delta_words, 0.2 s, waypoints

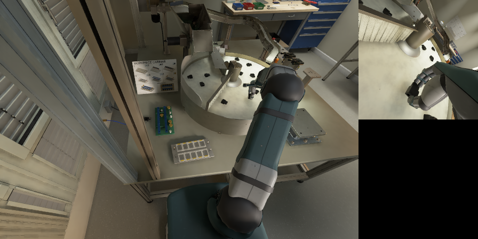R 462 636 699, 12 99 -8, 25 4 97, 34, tips 16 24 124, 23 73 125, 7 73 125. Base. Camera 919, 0 79 62, 100 0 0

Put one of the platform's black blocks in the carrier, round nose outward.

R left 72 up 16 near 110 tipleft 1 close 15t501508498i499495499m500496499 B500500500
